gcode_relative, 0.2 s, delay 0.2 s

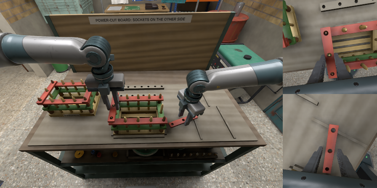R 487 -238 38, 1 -5 -100, -95 -31 1, 46. L 481 107 163, -1 0 -100, 0 -100 0, 27. Base. Camera 150 -16 594, 68 -1 -73, -2 -100 -1

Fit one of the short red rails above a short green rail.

T1 G91 G1 X0.3 Y0.2 Z0.0
T2 G91 G1 X0.1 Y0.0 Z-3.4 A0.0 B-0.2 C0.0 S0.1
